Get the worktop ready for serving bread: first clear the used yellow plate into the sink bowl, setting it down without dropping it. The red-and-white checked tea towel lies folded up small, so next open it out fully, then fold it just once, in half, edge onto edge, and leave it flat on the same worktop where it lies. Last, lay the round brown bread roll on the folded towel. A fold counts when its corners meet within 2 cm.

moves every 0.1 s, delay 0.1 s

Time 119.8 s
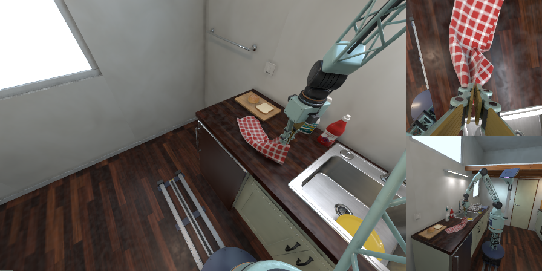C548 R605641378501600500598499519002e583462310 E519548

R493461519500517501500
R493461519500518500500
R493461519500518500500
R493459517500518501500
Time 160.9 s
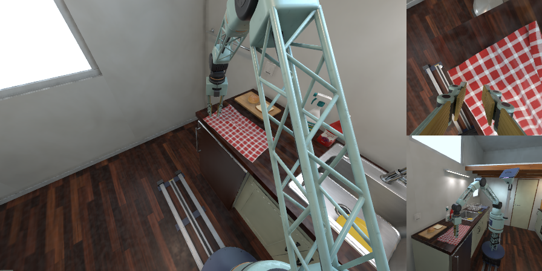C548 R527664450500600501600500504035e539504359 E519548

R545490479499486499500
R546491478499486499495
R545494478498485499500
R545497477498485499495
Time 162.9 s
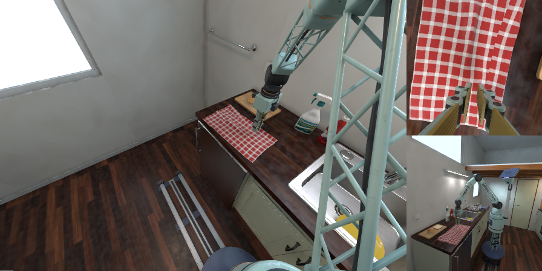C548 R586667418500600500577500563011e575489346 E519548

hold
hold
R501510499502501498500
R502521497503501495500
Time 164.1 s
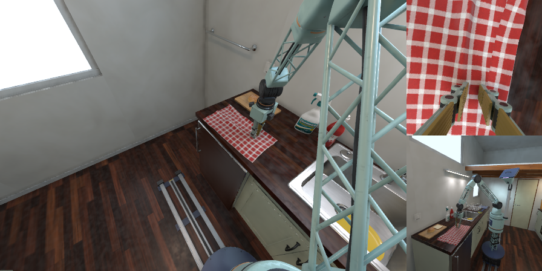C548 R589679418506600504578493562037e575495352 E519548

R507501505499500502500
R507501506499500502519
R507501506499500501500
R507502505499500501520
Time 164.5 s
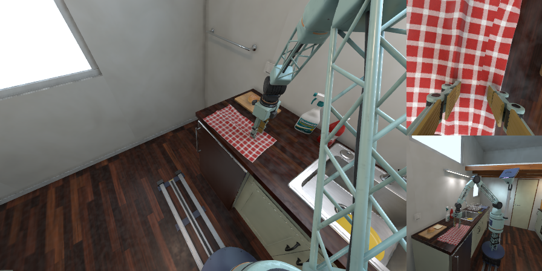C548 R591679420503600502579496562067e578497353 E519548

R507502505
R507502506500500500520
R507502506
R507502506500500500520
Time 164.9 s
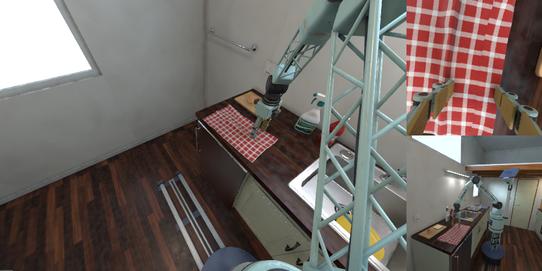C548 R594680422502600501579498562096e580498354 E519548

R507502505
R507503505500500500521
R507502506
R507502506
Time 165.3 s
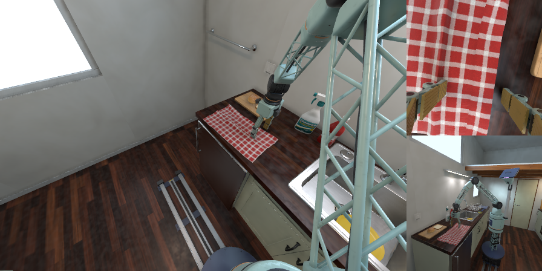C548 R597681425502600501579498562126e582501356 E519548

R505502504
R503502502
hold
hold
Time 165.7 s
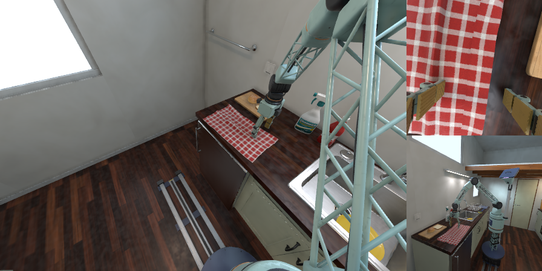C548 R599681426501600500579499562127e583502357 E519548

R499490501501500500490
R496480503501500500468
R487480507
R478489513500500500460
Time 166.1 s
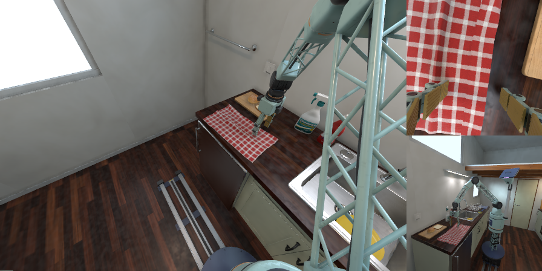C548 R597675428501600502579498562099e581499354 E519548

R473495517499501500500
R472495516499501500466
R472497517
R473500516500500500476
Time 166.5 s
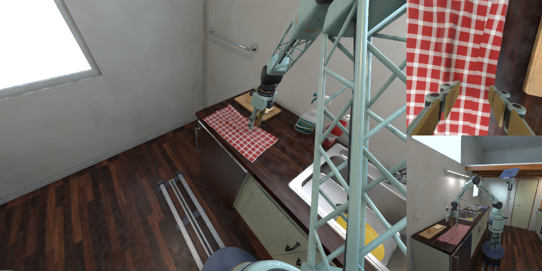C548 R586673434501600500579499561058e575500356 E519548

R477507514
R481515512501501501500
R489517508
R496514503501500501500
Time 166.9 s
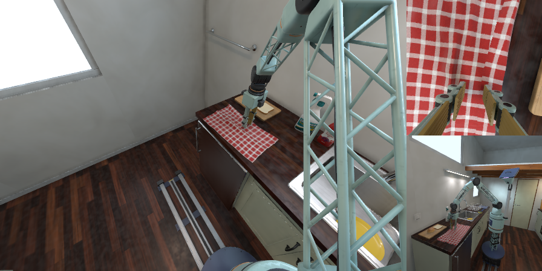C548 R577678440502600500580499560040e569505361 E519548

R499508500
hold
hold
hold
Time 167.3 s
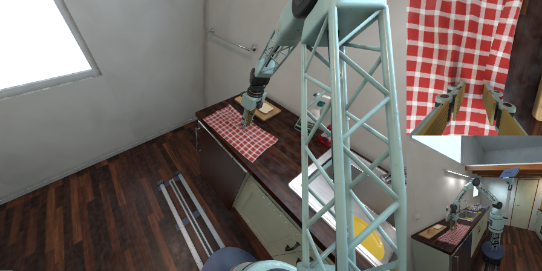C548 R577679440501600501580499560040e569506362 E519548

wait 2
R502503501500500500510
R503503502500500500521
R505503503
R505502503499500501519
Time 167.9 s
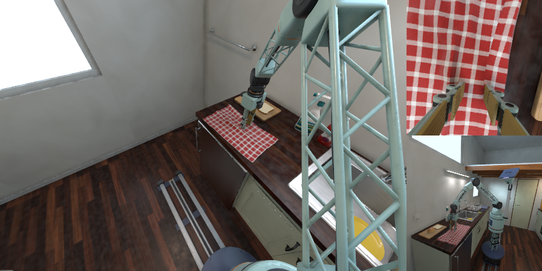C548 R577679440501600501580498560058e569506362 E519548

R506502504
R506502504500500500511
R506502504
R505502504500500500512
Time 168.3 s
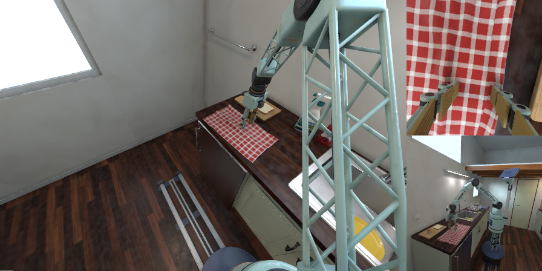C548 R579680442501600500580499560082e571508363 E519548

R506503504
R505503503500500500513
R505502503
R505503504500500500513
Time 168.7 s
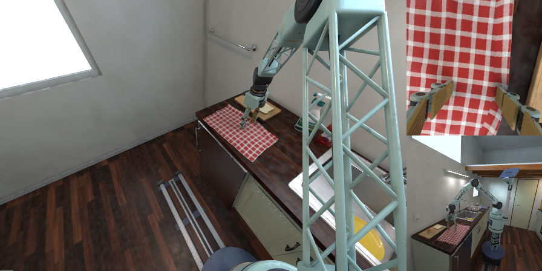C548 R582680443500600500580499560104e572509364 E519548

R506503504
R506503504500500500512
R505502504
R505502504501500499512
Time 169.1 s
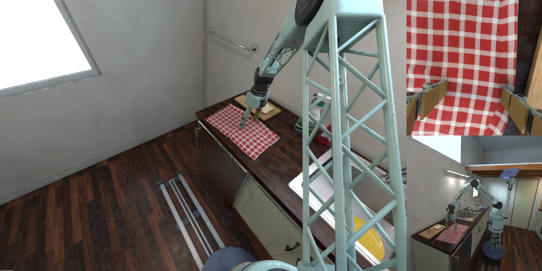C548 R584681445500600500580500561124e573511364 E519548

R505502504
R505502503501500499500
R504502503
R502500502
